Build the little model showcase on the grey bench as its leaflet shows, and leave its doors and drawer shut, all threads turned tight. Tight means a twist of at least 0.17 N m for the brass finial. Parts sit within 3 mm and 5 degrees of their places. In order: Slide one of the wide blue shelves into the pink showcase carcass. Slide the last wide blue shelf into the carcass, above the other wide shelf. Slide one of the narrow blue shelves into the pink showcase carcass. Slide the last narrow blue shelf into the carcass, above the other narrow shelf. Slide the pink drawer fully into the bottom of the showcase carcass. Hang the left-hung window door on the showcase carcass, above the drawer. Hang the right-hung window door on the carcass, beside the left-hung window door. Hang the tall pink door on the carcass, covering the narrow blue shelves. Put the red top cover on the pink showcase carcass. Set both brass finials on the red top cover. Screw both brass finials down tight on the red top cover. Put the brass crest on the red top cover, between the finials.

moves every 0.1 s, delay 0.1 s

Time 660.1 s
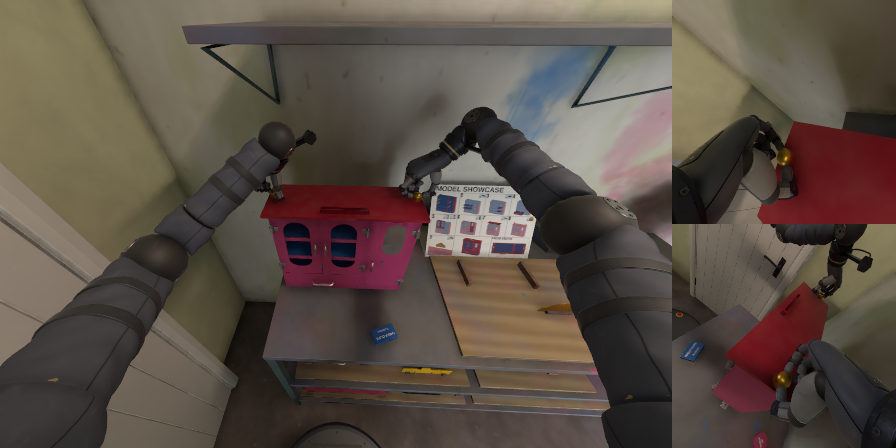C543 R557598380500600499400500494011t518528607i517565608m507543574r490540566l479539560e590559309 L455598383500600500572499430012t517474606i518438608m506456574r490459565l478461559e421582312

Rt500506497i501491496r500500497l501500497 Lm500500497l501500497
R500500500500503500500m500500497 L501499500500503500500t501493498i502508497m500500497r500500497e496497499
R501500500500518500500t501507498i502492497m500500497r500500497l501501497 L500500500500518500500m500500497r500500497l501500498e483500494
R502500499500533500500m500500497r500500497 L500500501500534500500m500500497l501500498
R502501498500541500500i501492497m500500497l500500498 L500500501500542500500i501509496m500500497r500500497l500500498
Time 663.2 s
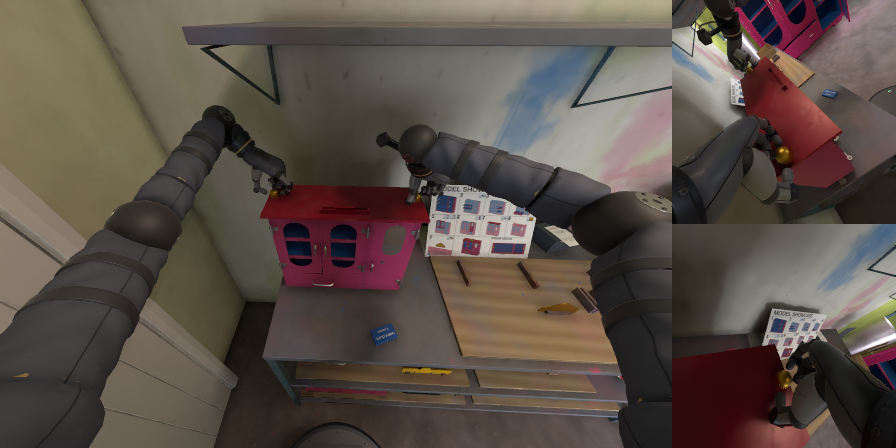C543 R558598378500600500576500565023t516521607i517574608m506544574r490540566l478540558e597555306 L456598384500600499401500512022t517479606i516427608m506457574r490459565l478460558e423566316

R500499500500495500500 L500500500500495500500r500501501
R500499501500480500500 L499500500500480500500
R501499501500467500500l500499501 L498500499500467500500l500501501
R501499500500459501500 L498499498500459500500e461526479
R501499499500453501500 L499498498500453500500
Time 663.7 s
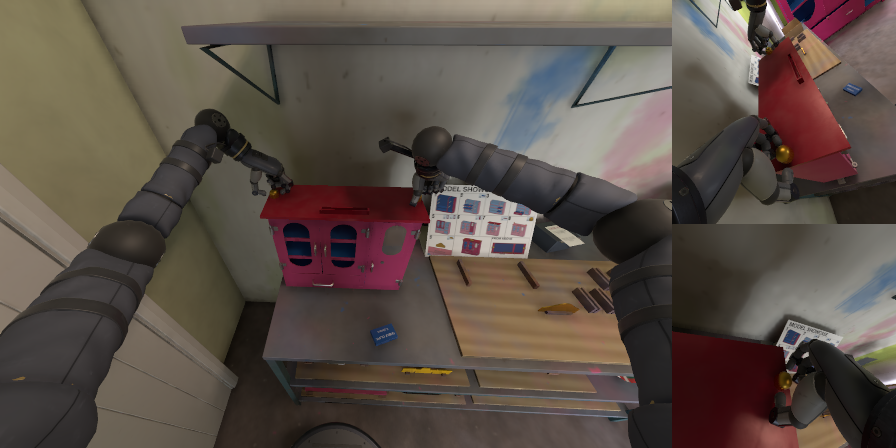C543 R558598379500600499542501591023t516521607i517574608m506544574r490540566l478539560e606556300 L455598384500600499405500470022t517479606i516427608m506457574r490460566l479461560e411576310

R501499500501450501500e527503479 L500498498500450500500
R501499502501452501500e520499484 L501499499500452500500
R501499502501454501500 L501499499500455500500
R500500502500455501500 L500500499500456500500
R500500503500456501500 L499501500500456500500
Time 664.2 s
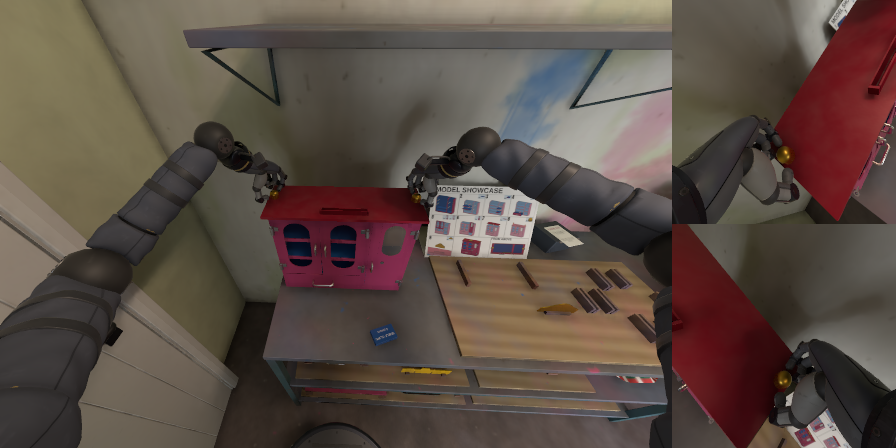C543 R558598379500600499463501593023t516521607i517574608m506544574r490540566l478539560e614558293 L455598384500600499455499411022t517479606i516427608m506457574r490460566l479461560e401581303

R499501502500456501500 L500501500500455500500
R499501501500455500500 L501500499500455500500
R499501501501454500500 L501500499500454500500
R498501501501455501500 L501501499500455500500
R498501501500456500500 L500501499499457501500
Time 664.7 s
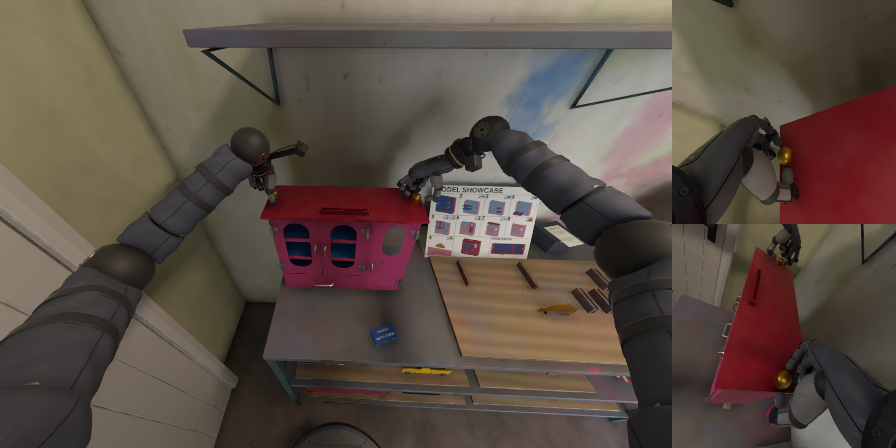C543 R557599380500600500406500535023t516521607i517574608m506544574r490540566l478539560e606563300 L455599383501600500537500407022t517479606i516427608m506457574r490460566l479461560e408582307

R498500501500463500500 L500500499499464501500
R498499500500480500500 L500500499500480500500
hold
hold
Rt500505500i500495500 L501499498499500501500t501495500i501505500
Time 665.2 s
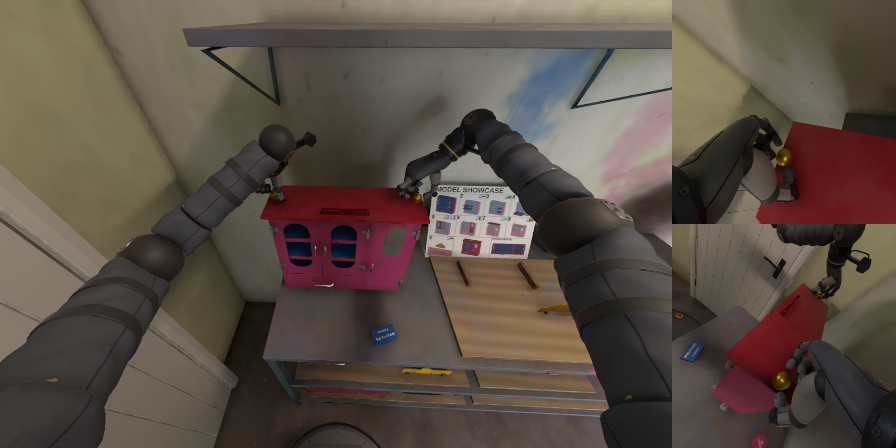C543 R557599380499600499400499493023t516521607i517574608m506544574r490540566l478539560e590560309 L455599383501600500572500430022t517479606i516427608m506457574r490460566l479461560e420582312

hold
Rt501504500i501495500 Lt500496500i500505500
Rt501502500i501495500 Lt500498500i500505500
Ri501495500 Li501505500
Rt500502500i500495500 Lt500498500i501505500
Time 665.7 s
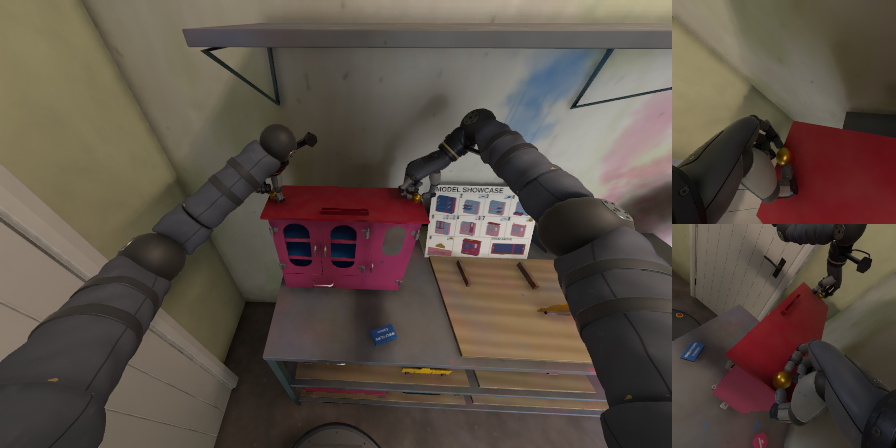C543 R557599380500600499400500494014t517526607i518566608m506544574r490540566l478539560e589560309 L455599383500600500572500430013t517474606i517435608m506457574r490460566l479461560e420581312

Rt500503500i500495500 Lt500503500i501505500
Rt500504500i500500499 Lt500500499i500501499
Rt500499499i500498499 Lt500497499i500503498m500500498r500500499l500499499
Rt500502498i501496498m500500499r500500498l501500499 Lm500500497r500500497l501500497
Rt500505497i501492497m500500497r500500497l501500497 Li500503499m500500497l501500497
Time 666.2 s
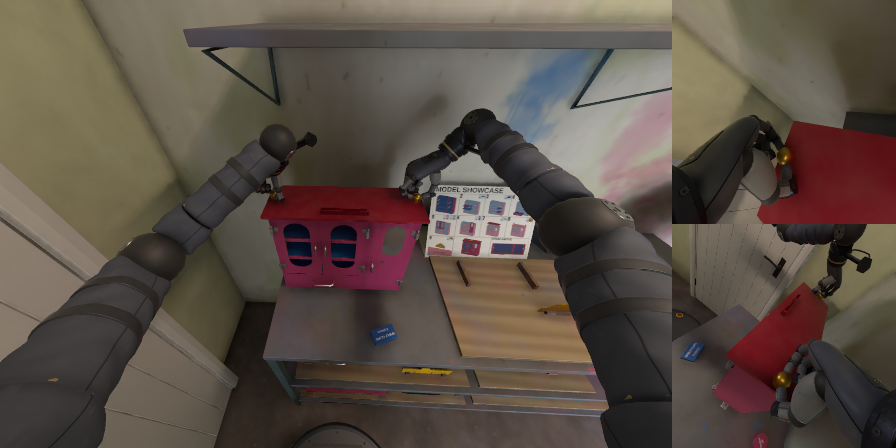C543 R557599380500600499400500494012t517527607i518565608m506544574r490540566l478539560e590560309 L455599383500600499572500430011t517473606i518437608m506457573r490460565l479461559e420581312

Rt501507497i502491496 Lt501497499i501504498m500500497r500500497l501500497
R501501500500506500500m500500497r500500497l501500497e511500494 L500500501500507500500i501505498m500500497r500500497l500500497
R501501500500523500500t501507497i502491496m500500497r500500497l501501497 L500500501500523499500t500498499m500500497
R502501499500537500500t500507498m500500497 L499500501500536499500t500497499i501506498m500500497r500500497l500500498e469502488
R502501498500543500500m500500497r500500497l500500498 L500500502500543500500t499496498i501507497m500500497r500500497l500499498
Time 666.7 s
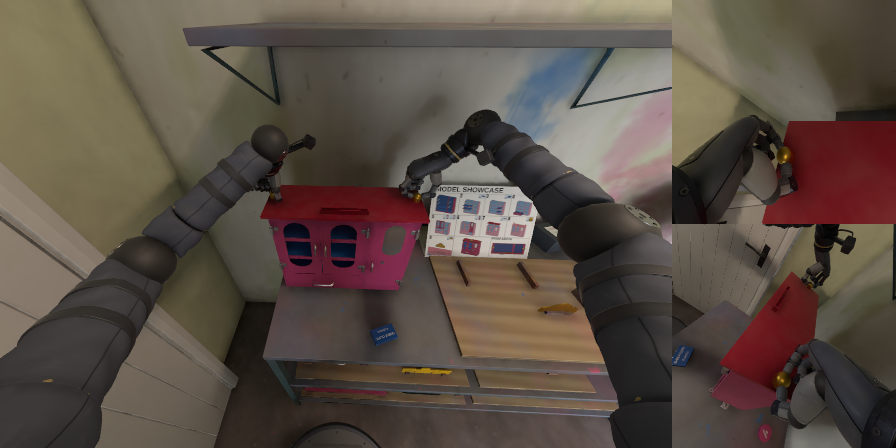C543 R557598381500600500403500524010t517529606i518564608m506544569r490540561l479540555e600561303 L455599383500600499548499412010t518472606i518437608m507457568r491460560l479461554e413582309

R502501498500545500500i501491496m500500497l500500498e537496474 L500500502500545500500m500500497
R502501498500546500500t502506497m500500497r500501497l500500498 L500500501501546499500t499496498i501508497m500500497r499499498l500499498
R502501498500545500500 L500500501501544499500i502508496
R501501498500543500500m500500497r500501498l500501498 L500500501500543499500t500495498i502509496m500499498l500499499
R501501497500544500500 L500500500500544499500t500495497i502510495r500499499l500499499
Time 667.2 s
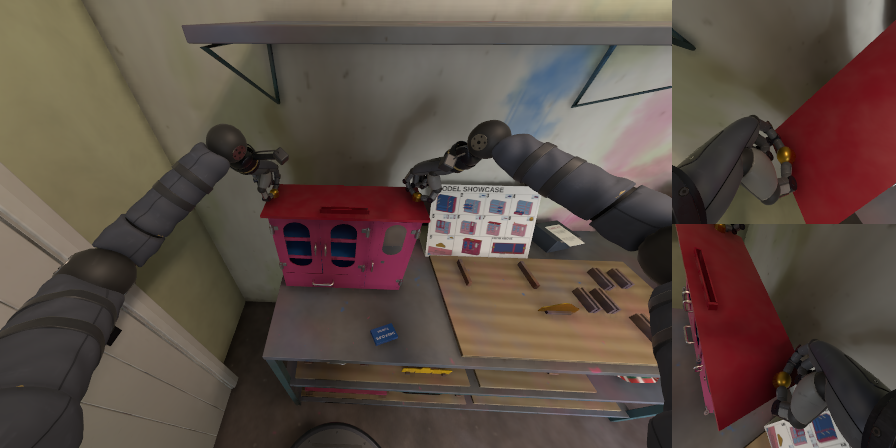C543 R558598380500600499452501588010t517529606i518564608m506544565r490540558l479540552e614557293 L455598384500600499467499406009t518471606i518436608m507456564r490459557l478460552e402581303

R501501497500546500500 L501501500500545500500i501509496m500499499l500499499
R500501497500547500500m500501499r500501499l500501499 L501501500500546500500r500499499
R499501497500550499500 L501501499500549500500
R499501497500551499500 L501501499500550499500
R499501498500546499500r499502499 L500501499499546499500r500498499
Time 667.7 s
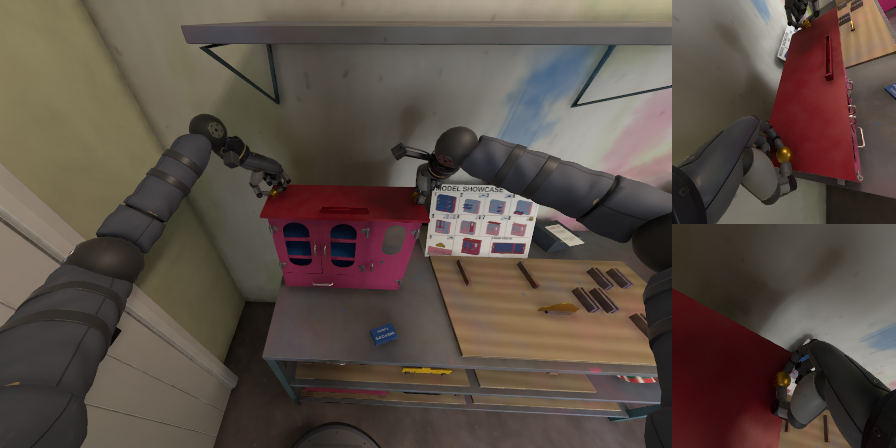C543 R558598379499600499538501592010t518529606i518564608m506545563r490541556l478541551e607554299 L455598385500600500406500466009t518470606i517436608m506455563r490458556l478459551e409576309

R499501498500541499500 L500501498500542500500
R499501498500533499500t500504499i501494498r500501500 L500500498500533501500t500498499i501506497r500499500
R499501499500518499500t500501500i500499500r501499500 L499500498500518501500t500499500i500501500r500501500
R499501499500506499500t500499500i500501500 Lt500501500i500499500
Rt500497500i499503500r500499500 Lt500503501i500498500r500501500
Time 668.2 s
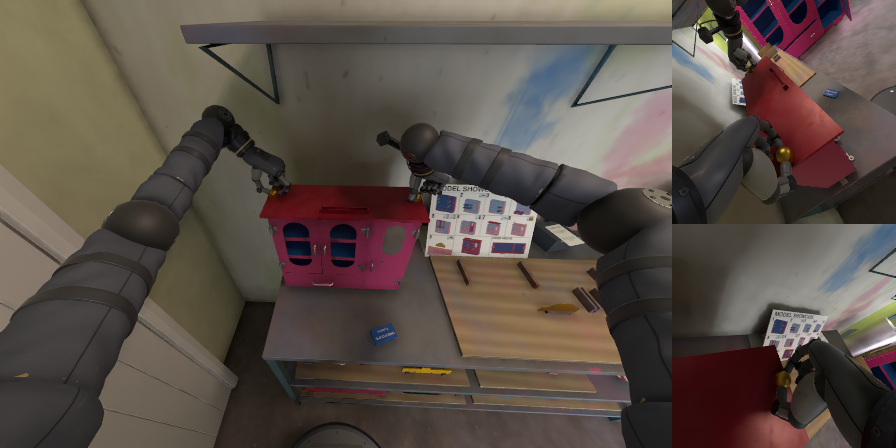C543 R557598378499600500575500566011t517529606i518565608m506545563r491542556l478542551e597554305 L456598385501600500401501513010t517470606i517434609m506455563r490458556l478459551e422566316

Rt500495501i499504500 Lt500505500i500497499
Rt500494501i500506500m500499502r500499502l500499501 Lt500507501i500494499m500500502r500501502l500501501
Rt499494500i499507499m500499506r500499504l500499503 Lt499506500i499493499m500501506r500501504
Ri499504499m500498507r499501505l501498506 Ll501502505
Rm500499507r500499506 Li499499500m500500506r500501506l501501504
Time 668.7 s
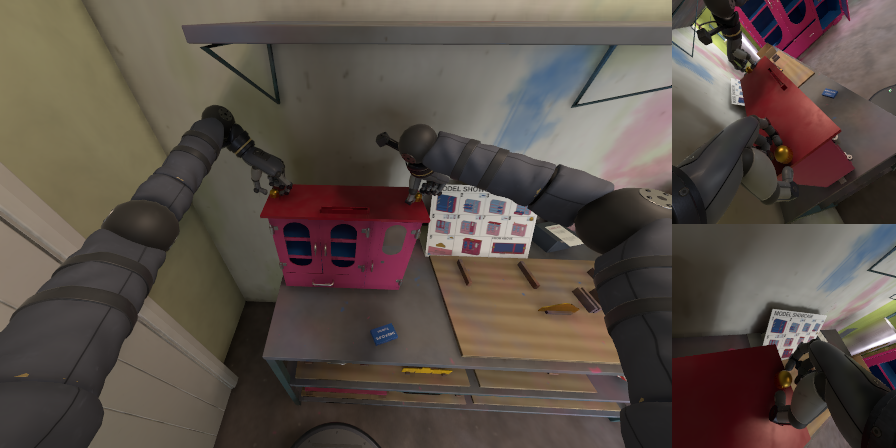C543 R557598378500600500576500565022t517521607i516573608m506543568r490541560l478540554e597554305 L455598384500600500401500512022t517479607i516426608m507456568r490459559l478460553e422566316

Rm500500506r500499504l500500502 Li500501500m500500506
Rr500498503l500500502 Lr500500504l500500504
Rr500500502 Lr500500502
Rr500500502 Lr500500502l500501502
Rl500500502 Ll500500501
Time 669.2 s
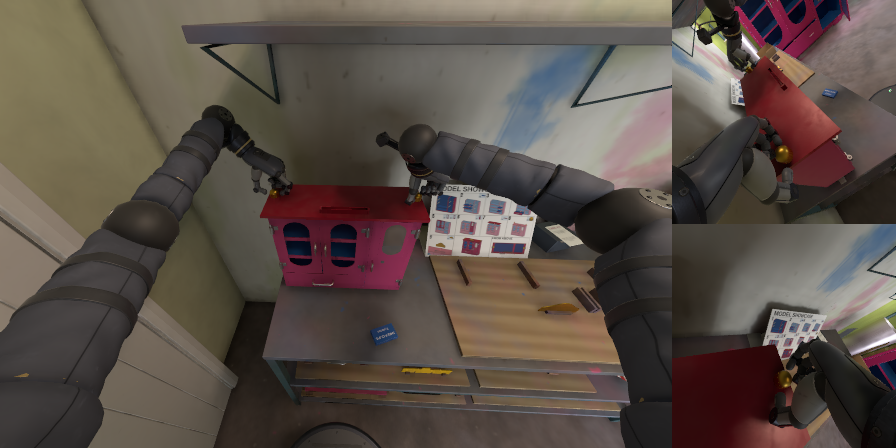C543 R557598378500600500576500565023t516521607i517573607m506543574r490540565l478539558e597554305 L455598384500600500401500512022t516479606i516427608m506456574r490460565l478461558e422566316

hold
R501500500500494500500 L500500500500494500500l501500501
R501500500500480500500l501500501 L500500500500480500500
R501499500500468500500e525499484 L499499499500467500500e464524484
R501498500500460501500 L498499498500460500500
R501498500500453501500 L499499498500454500500
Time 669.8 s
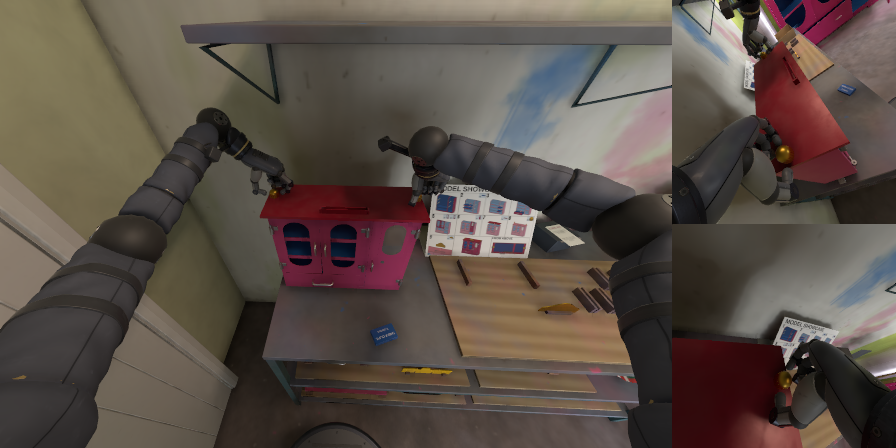C543 R558598379500600499549500587023t516521607i517573607m506543574r490540566l479539560e606554299 L455598384500600500403499477022t516479606i516427608m506456574r490460566l479461559e410575309

R501500501500450501500 L500499498500450500500
R501500502500452501500e518501484 L501498499500452499500e484516486
R501499503501455501500 L501499499500455499500
R500499503501456501500 L500500499500456500500
R499500502500457501500 L500500499500457500500
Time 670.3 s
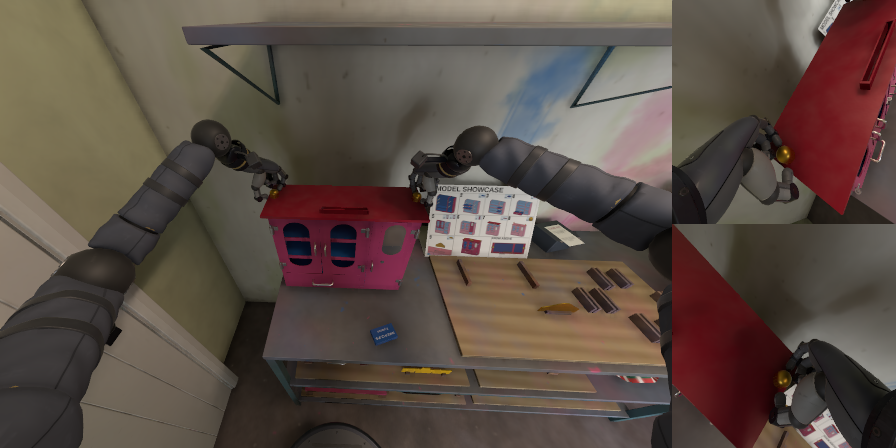C543 R558598380500600499464501593023t516521607i517573607m506543574r490540566l479539560e614557293 L455598384500600500455500411022t516479606i516427608m506456574r490460566l479461559e401582303

R499500501500457501500 L501500499500457500500
R499501501500456500500 L501500499500456500500
R499501502500454500500 L501501500500454500500e523495514
R498501501500454501500 L501501500499455500500
R498501501501456501500 L500501499499456501500
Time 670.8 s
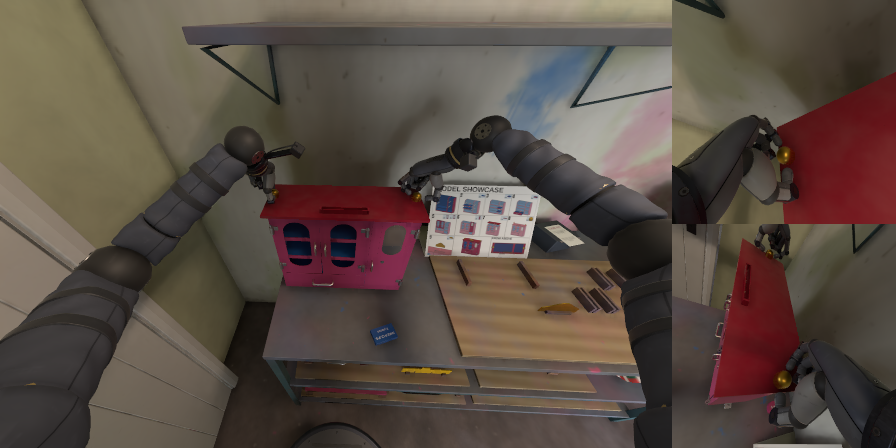C543 R557598380500600499407500537023t516521607i517573607m506543574r490540566l479539560e602561302 L455598383501600500536500407022t516479606i516427608m506456574r490460566l479461559e411582309

R498501500501463500500 L500501499499462501500
R499499500501479500500 L500500499500479501500
R500499499500493499500
L500499498499499500500
Rt501505500i501495500 Lt501495500i501505500
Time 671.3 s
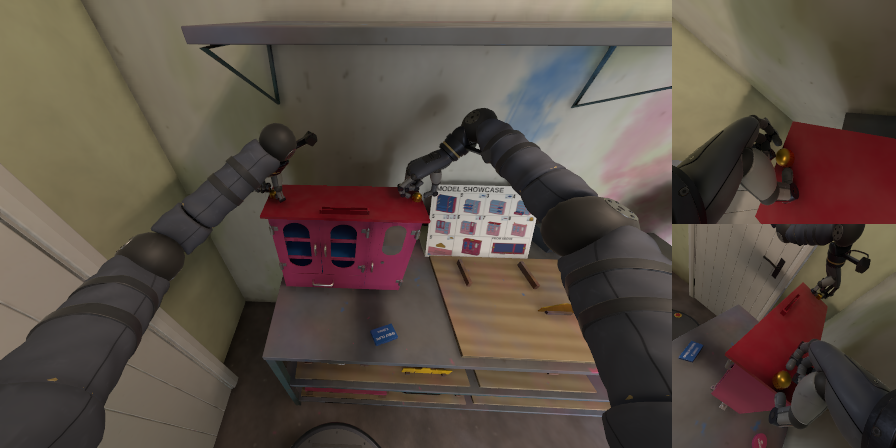C543 R557598380500600499400500493023t516521607i517573607m506543574r490540566l479539560e590559309 L455598383500600500571500430022t516479606i516427608m506456574r490460566l479461559e420581312

hold
Ri501495500 Li501505500
R500501501t500502500i500495500 Li500505500
Ri500495500 Lt500499500i500505500
Rt500502500i500495500 Lt500498500i500505500
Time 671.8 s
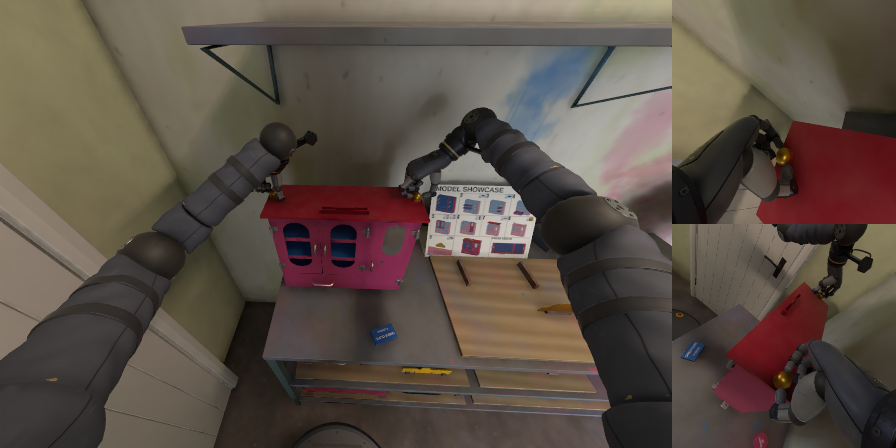C543 R557598380500600499400500494014t517526607i517566608m506543574r490540566l479539560e590559309 L455598383500600499572499430013t517474607i517434608m506456574r490460566l479461559e420581312

Rt500503500i500501500 Lt500497500i501505500
Rt500504500i500501500 Lt500500499i500501499
Rt500500499i500498499 Lt500498499i501503498l500500499
Rt500502498i501494498m500500499r500501499l500500499 Lt500495497i501506496m500500497r500500497l500500498
Rt500505498i501492497m500500497r500500497l500500497 Lt501493497i502508496l500500497
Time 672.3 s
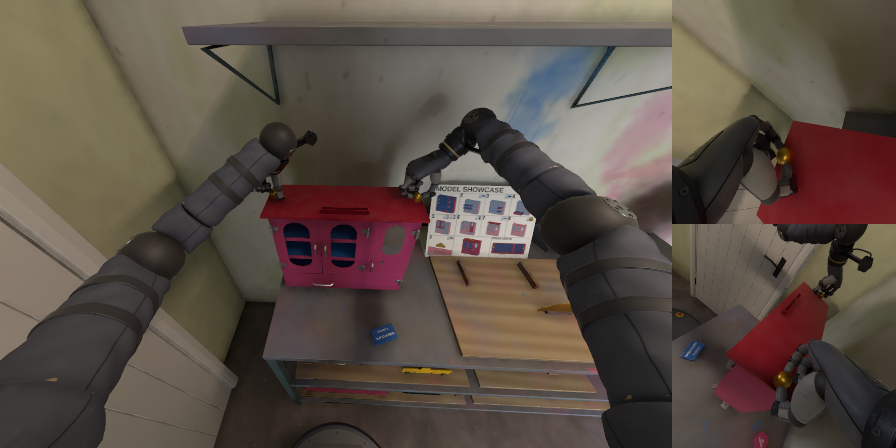C543 R557598380500600499400500494011t517528606i517565608m506543574r490540566l479539560e590559309 L455598383500600499572499430011t517473606i518436608m507456574r490460566l479461559e420581312

Rt501506498 Lt501494498i501508497m500500497r500500497
R501500500500505500500t501506498i501493497m500500497r500500497l501500497 L500500500500505500500t501493498i502509497m500500497r500500497l501499497
R502500500500521500500t501506498i501492497m500500497r500500497l501501498 L500500501500521500500i501509497m500500497
R502500499500536500500t501507498m500500497r500500497l501501498e545506475 L500500501500536500500m500500497r500500497l501499498
R502500498500543500500m500500497r500500497l500500498 L500501501500543499500i501509496m500500497r500500497l500500498
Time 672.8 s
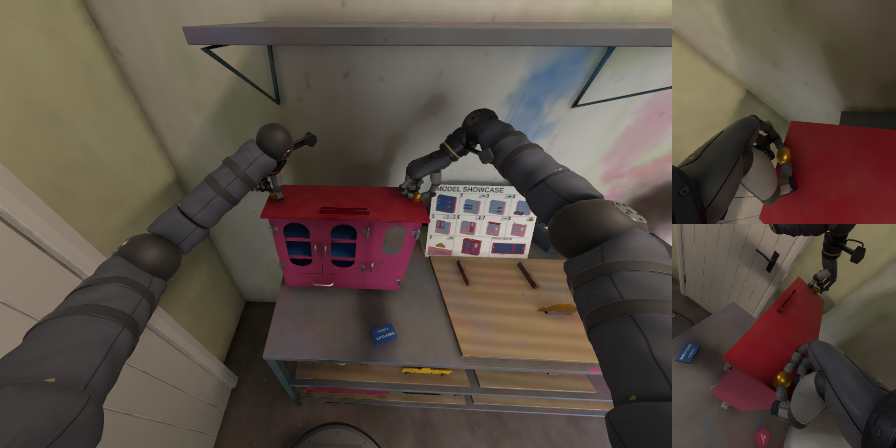C543 R557598381500600499401500515009t517529606i518564608m506543569r490540561l479540556e600561304 L455598383500600499556499417010t518471607i518437608m507456568r491460561l479460555e414582310

R502500498500545500500m500500497r500500497l500500498 L500501501500545499500e468501484
R502501498500546500500m500500497l500500498 L500501501500545499500m500500497r499499498l500500498
R502501498500545500500m500500497r499501498l500501498 L500501500500544499500
R501501498501543500500 L500501500501543499500
R501501497501543500500m500501498l500501499 L500501500501544500500t499494497m500499498r500499499l500499499
